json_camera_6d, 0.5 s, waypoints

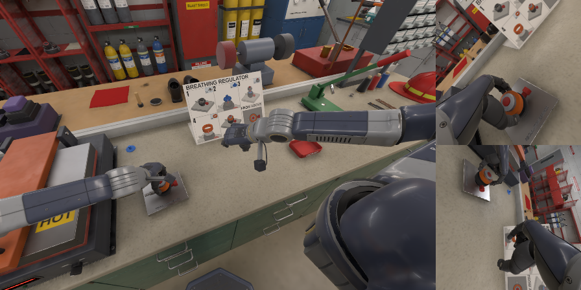R 66 8 628, 11 31 94, -96 -21 19, 33, tips 15 13 125, 15 80 125, 6 43 74, -10 40 66, -21 39 60. L -217 146 641, 1 68 74, 4 74 -68, 52, tips 16 -13 124, 24 -80 126, 7 -81 126, -10 -42 56, -22 -42 51. Base. Head -22 47. Camera 654, 0 -68 -73
{"right": {"position": [0.066, 0.008, 0.628], "rotation": [-0.255, 0.926, -0.278, -0.960, -0.208, 0.186], "gripper": 0.033, "thumb": [0.015, 0.013, 0.125], "index": [0.015, 0.080, 0.125], "middle": [0.006, 0.043, 0.074], "ring": [-0.010, 0.040, 0.066], "little": [-0.021, 0.039, 0.060]}, "left": {"position": [-0.217, 0.146, 0.641], "rotation": [0.999, -0.034, 0.017, 0.036, 0.735, -0.677], "gripper": 0.052, "thumb": [0.016, -0.013, 0.124], "index": [0.024, -0.080, 0.126], "middle": [0.007, -0.081, 0.126], "ring": [-0.010, -0.042, 0.056], "little": [-0.022, -0.042, 0.051]}, "base": [0.000, 0.000, 0.000], "head": [-0.385, 0.821]}

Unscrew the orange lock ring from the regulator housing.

{"right": {"position": [0.065, 0.008, 0.627], "rotation": [-0.255, 0.926, -0.278, -0.960, -0.209, 0.185], "gripper": 0.033, "thumb": [0.015, 0.013, 0.124], "index": [0.015, 0.080, 0.125], "middle": [0.006, 0.044, 0.075], "ring": [-0.010, 0.040, 0.067], "little": [-0.021, 0.039, 0.060]}, "left": {"position": [-0.218, 0.144, 0.639], "rotation": [0.468, -0.653, 0.595, 0.884, 0.347, -0.314], "gripper": 0.039, "thumb": [0.017, -0.031, 0.122], "index": [0.023, -0.069, 0.124], "middle": [0.006, -0.068, 0.123], "ring": [-0.010, -0.042, 0.056], "little": [-0.022, -0.042, 0.051]}, "base": [0.000, 0.000, 0.000], "head": [-0.385, 0.821]}
